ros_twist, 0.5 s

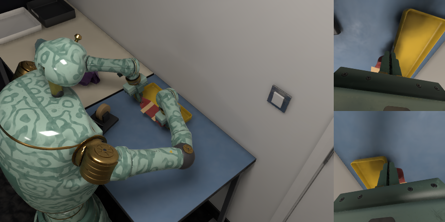R 538 -46 85, 18 9 -98, -98 -3 -19, 3. L 533 165 85, 19 -12 -98, 98 2 19, 3. Base. Camera -178 -796 1282, 47 50 -73, 77 -64 5

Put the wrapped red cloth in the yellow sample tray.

right_twist: {linear: {x: 0.146, y: 0.094, z: 0.001}, angular: {x: 0.00, y: -0.13, z: 0.01}}
right_gripper: {position: 0.000}
left_twist: {linear: {x: 0.144, y: 0.094, z: -0.001}, angular: {x: 0.01, y: -0.13, z: 0.02}}
left_gripper: {position: 0.002}
cmd_vel: {linear: {x: 0.000, y: 0.000}, angular: {z: 0.000}}
